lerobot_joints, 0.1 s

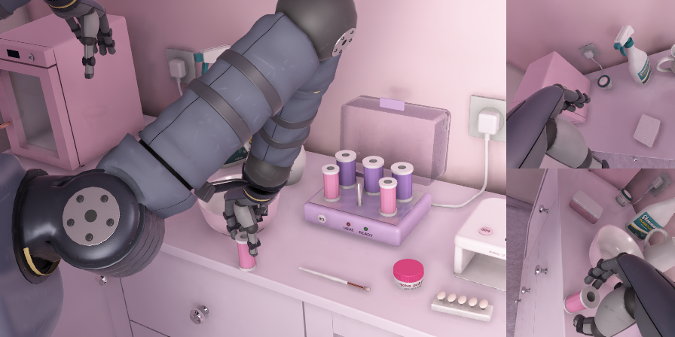R joints -43 136 0 118 -30 -7 142, 473 -298 56, 0 0 -100, 86 51 0, 46, tips 15 16 124, 24 77 125, 6 78 125, -10 40 66, -21 39 59. L joints 100 3 -69 72 58 -98 61, 611 -50 348, 0 0 -100, -100 0 0, 96, tips 15 12 123, 21 -106 124, 4 -106 125, -13 -107 122, -28 -104 102. Torso joints 652. Camera -589 -501 776, 87 14 -47, 11 -99 -9
{"right_j1.pos": -43.0, "right_j2.pos": 136.4, "right_j3.pos": -0.1, "right_j4.pos": 118.5, "right_j5.pos": -29.5, "right_j6.pos": -7.5, "right_j7.pos": 142.0, "right_grip.pos": 48, "right_thumb_x.pos": 15.0, "right_thumb_y.pos": 16.0, "right_thumb_z.pos": 124.4, "right_index_x.pos": 23.6, "right_index_y.pos": 77.4, "right_index_z.pos": 125.4, "right_middle_x.pos": 6.2, "right_middle_y.pos": 77.5, "right_middle_z.pos": 125.4, "right_ring_x.pos": -10.0, "right_ring_y.pos": 40.1, "right_ring_z.pos": 65.8, "right_little_x.pos": -20.9, "right_little_y.pos": 39.1, "right_little_z.pos": 59.4, "left_j1.pos": 100.0, "left_j2.pos": 3.4, "left_j3.pos": -68.5, "left_j4.pos": 71.7, "left_j5.pos": 58.0, "left_j6.pos": -98.3, "left_j7.pos": 60.7, "left_grip.pos": 100, "left_thumb_x.pos": 15.1, "left_thumb_y.pos": 12.0, "left_thumb_z.pos": 123.1, "left_index_x.pos": 21.1, "left_index_y.pos": -105.7, "left_index_z.pos": 124.2, "left_middle_x.pos": 4.0, "left_middle_y.pos": -106.2, "left_middle_z.pos": 125.3, "left_ring_x.pos": -12.5, "left_ring_y.pos": -106.9, "left_ring_z.pos": 121.5, "left_little_x.pos": -28.1, "left_little_y.pos": -104.4, "left_little_z.pos": 102.2, "t1.pos": 651.6}

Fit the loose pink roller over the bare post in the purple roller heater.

{"right_j1.pos": -43.4, "right_j2.pos": 136.3, "right_j3.pos": 0.0, "right_j4.pos": 118.4, "right_j5.pos": -29.4, "right_j6.pos": -7.8, "right_j7.pos": 141.6, "right_grip.pos": 50, "right_thumb_x.pos": 15.1, "right_thumb_y.pos": 14.9, "right_thumb_z.pos": 124.4, "right_index_x.pos": 23.6, "right_index_y.pos": 77.7, "right_index_z.pos": 125.4, "right_middle_x.pos": 6.2, "right_middle_y.pos": 77.9, "right_middle_z.pos": 125.4, "right_ring_x.pos": -10.2, "right_ring_y.pos": 40.5, "right_ring_z.pos": 66.1, "right_little_x.pos": -20.4, "right_little_y.pos": 39.1, "right_little_z.pos": 59.7, "left_j1.pos": 99.9, "left_j2.pos": 3.4, "left_j3.pos": -68.6, "left_j4.pos": 71.8, "left_j5.pos": 57.9, "left_j6.pos": -98.3, "left_j7.pos": 60.8, "left_grip.pos": 100, "left_thumb_x.pos": 15.1, "left_thumb_y.pos": 12.0, "left_thumb_z.pos": 123.1, "left_index_x.pos": 21.1, "left_index_y.pos": -105.7, "left_index_z.pos": 124.2, "left_middle_x.pos": 4.0, "left_middle_y.pos": -106.2, "left_middle_z.pos": 125.3, "left_ring_x.pos": -12.5, "left_ring_y.pos": -106.9, "left_ring_z.pos": 121.5, "left_little_x.pos": -28.1, "left_little_y.pos": -104.4, "left_little_z.pos": 102.2, "t1.pos": 652.5}
